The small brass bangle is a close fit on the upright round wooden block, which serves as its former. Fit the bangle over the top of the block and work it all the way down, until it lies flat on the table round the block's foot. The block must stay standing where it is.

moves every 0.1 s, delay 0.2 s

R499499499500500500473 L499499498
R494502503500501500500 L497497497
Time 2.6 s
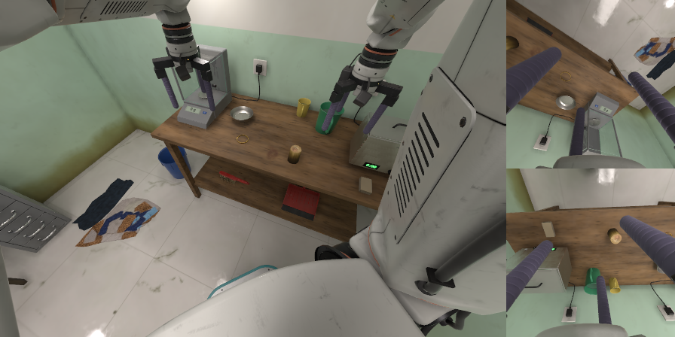C552 R570580355500600500408500462116e528485272 L460575376500600500408500462116e440507279

R487506509500502500500 L493495496
R477511517500502500500 L486491493
R468516525500502500500 L479486490
R464519528500503500500e494508525 L474482488
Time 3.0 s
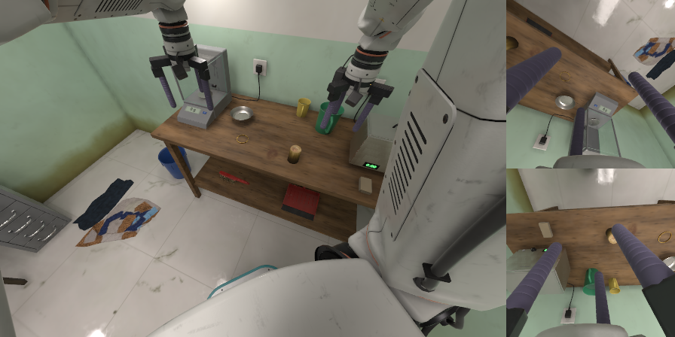C552 R566582359500600500407500464089e527486274 L458574375500600500408500462116e439506278

R463519529501503500500e497507525 L471481486
R463519529501502500500 L471481486
R463519529501502500500 L473481487
R463520529501503500500e495513528 L479486490
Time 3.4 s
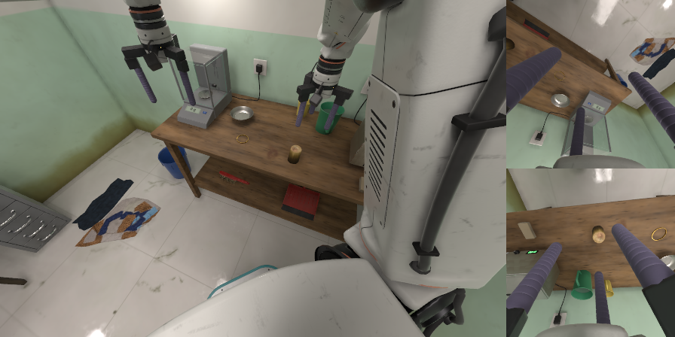C552 R549592373500600499405500467089e523490286 L445565370500600500408500462116e432501271

R463519530501503501500e499512529 L486491492
R464519530501503501500e497515530 L493494495
R464520530e500516530
R463520530501502500500e497519531
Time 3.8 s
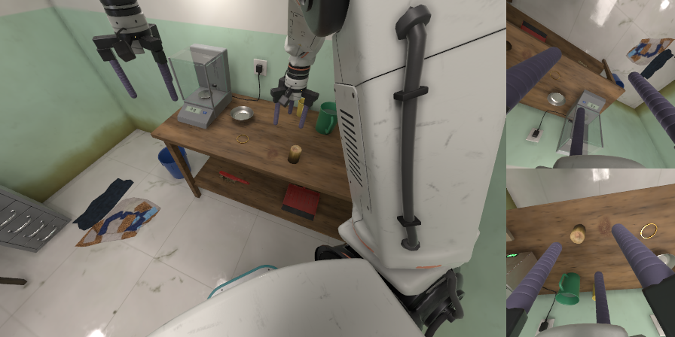C552 R535600385500600499404500471089e522494295 L438561367500600500408500462116e429499268

R463519530501503500500e490523530
R463519529501503500500e487527529
R464519529501503501500e487530529 L499500498
R464519530
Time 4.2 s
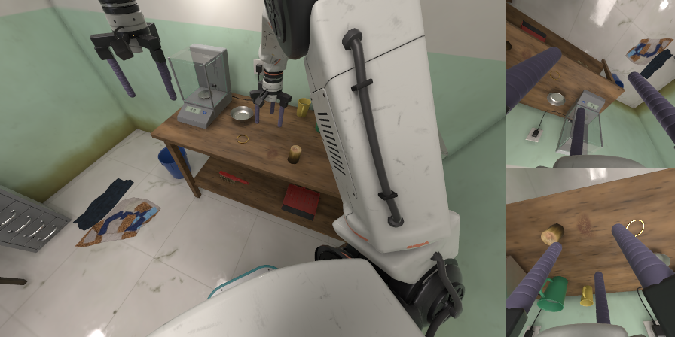C552 R516610400501600499403500475089e518505311 L438561367500600500408500462116e429499268

R464519530501502500500
R464521529502503500500
R465524528502503501500
R470531524501502501500
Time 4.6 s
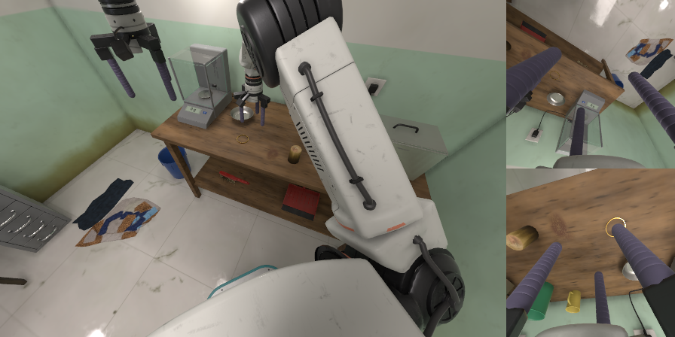C552 R501620414501600499402500479089e513520323 L438561366500600500408500462116e429499268

R477538520501502500500
R485543513501503500500
R492544507501503500500
R497537503502502501500e494530510
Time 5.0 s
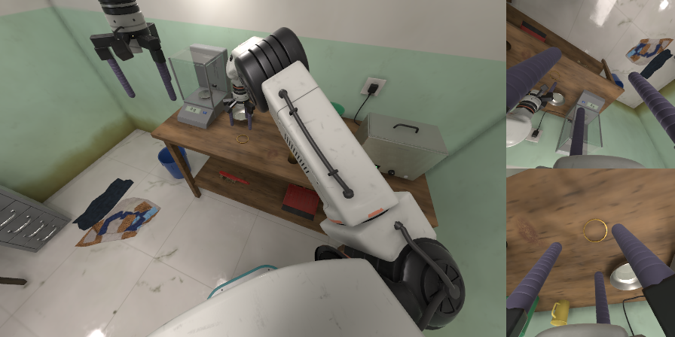C552 R491634422501600499402500483089e512534331 L438561366500600500408500462116e429499267

R500527500502502501500e494522506
R500515498501502500500e499514504
hold
R501500499
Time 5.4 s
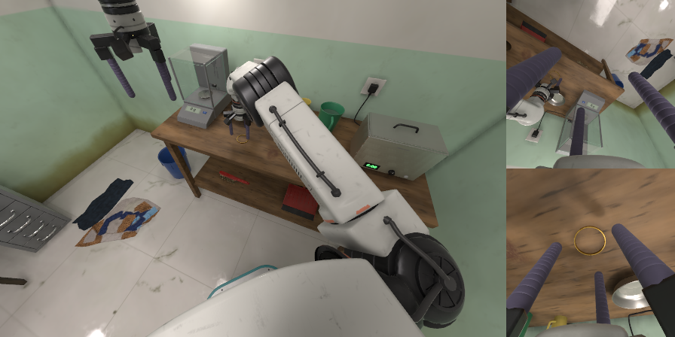C552 R489649424500600500401500486089e510545335 L438561366500600500408500462116e429499267

hold
hold
hold
R500498498 L500499498
R500497497 L500498497
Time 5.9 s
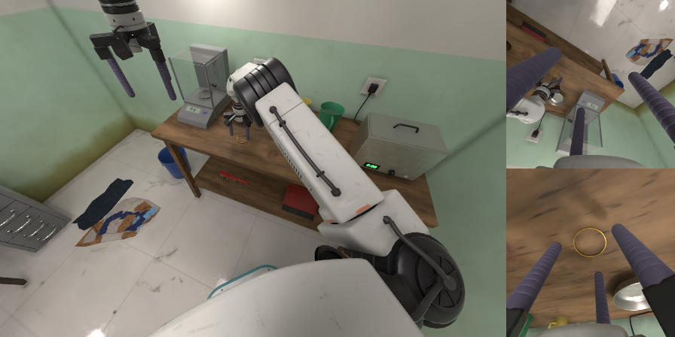C552 R489649424500600500401500487089e510546335 L438561366500600500408500462116e429499268

hold
hold
hold
R501500499500500500482
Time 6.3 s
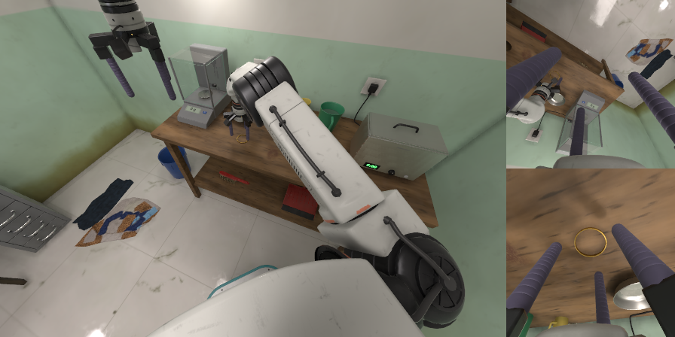C552 R489649424500600500401500487089e509545335 L438560366500600500408500462116e429499267

R501506499
R501512500
R501516500
R501516500
R501512499
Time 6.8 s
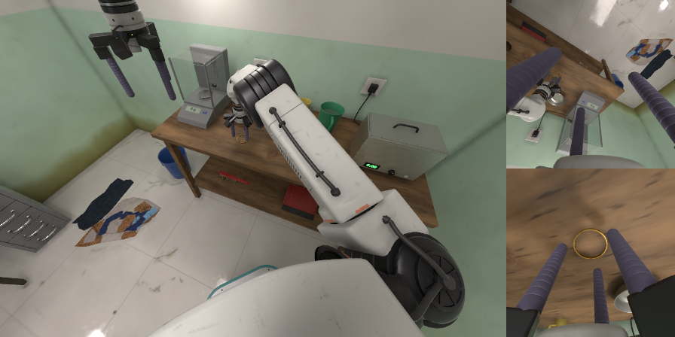C552 R490653424500600500401500487071e510549336 L438560366500600500408500462116e429499267

R500507497500500501494
R498502493
R496501488
R493501480500500500500
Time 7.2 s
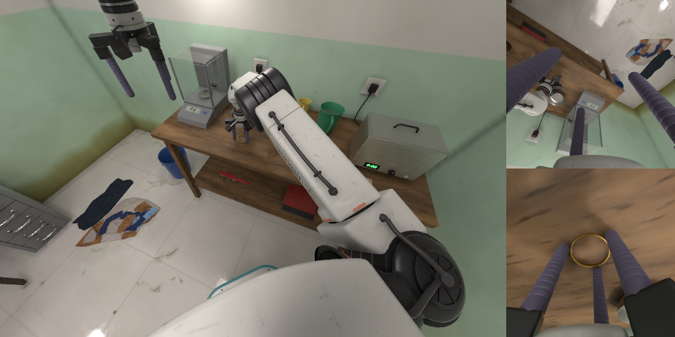C552 R490658424500600500401500487065e510551337 L438560366500600500408500462116e429499267

R490501473
R487501466e489484486
R486501462e494480487
R485501460e497479488
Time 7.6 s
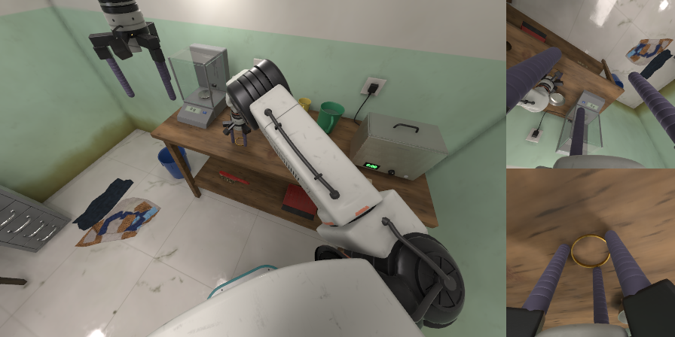C552 R486658415500600501401500487064e505542331 L438560366500600500408500462116e429499267

R485501462e500481490
R486501466e502485493
R489501471e502489495
R492501478e502494498
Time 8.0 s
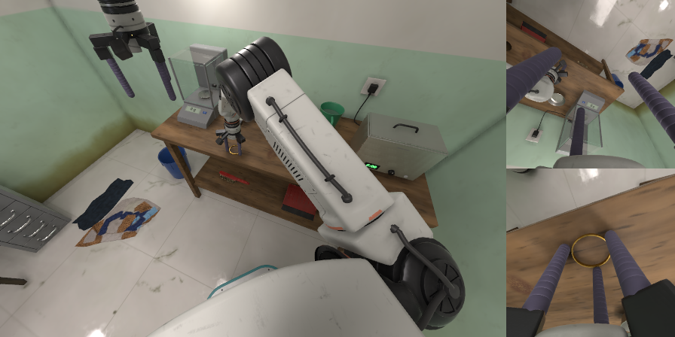C552 R480658402500600500401500487064e504534326 L438560366500600500408500462116e429499267

R495501485e502498500
R497501492e501502502
Re500504503
hold
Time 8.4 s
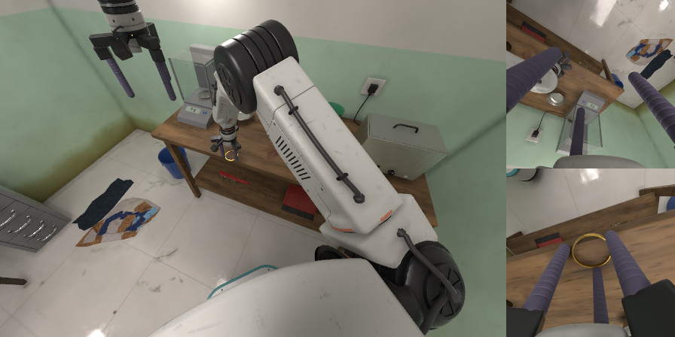C552 R477658393500600500401500487066e505529323 L438560366500600500408500462116e429499268

R500500499
hold
Re508504509
Re514503513
Re516503514
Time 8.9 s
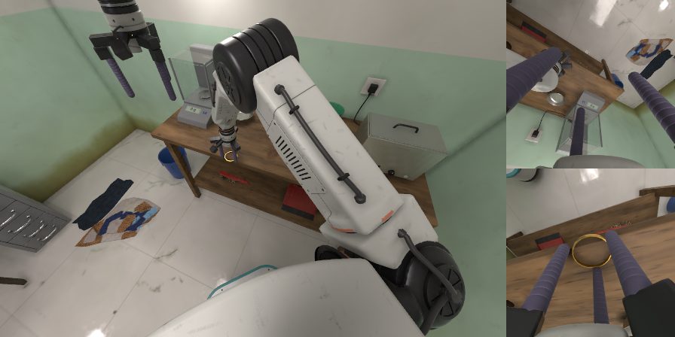C552 R477658392500600501401500487066e504528323 L438561366500600500408500462116e429499268

Re517503515
Re517504515
Re517505515
Re517506515
